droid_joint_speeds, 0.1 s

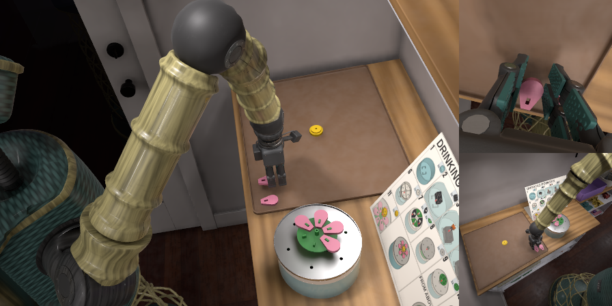R joints 142 6 16 122 -35 -26 76, 612 -124 52, 0 0 -100, -57 -82 0, 31. Torso joints 628. Base. Camera 90 -832 1142, 33 59 -74, 76 -63 -16

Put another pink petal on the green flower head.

[0.36, 0.18, 0.11, -0.02, 0.18, -0.44, -0.17, 1.00, -0.001, 0.000, 0.000, 0.00]
